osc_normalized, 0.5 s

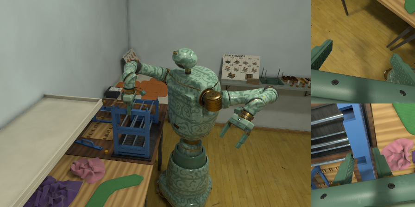R 521 23 336, 0 0 -100, 65 76 0, 36. L 243 526 342, 63 0 -78, -18 -97 -15, 110. Base. Camera 1040 1116 1004, -48 -75 -46, -85 53 2

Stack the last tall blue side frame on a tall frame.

[0.001, 0.000, 0.270, 0.000, 0.000, 0.000, 0.35, 0.000, 0.000, 0.000, 0.000, 0.000, 0.000, -1.00, 0.000, 0.000, 0.000]
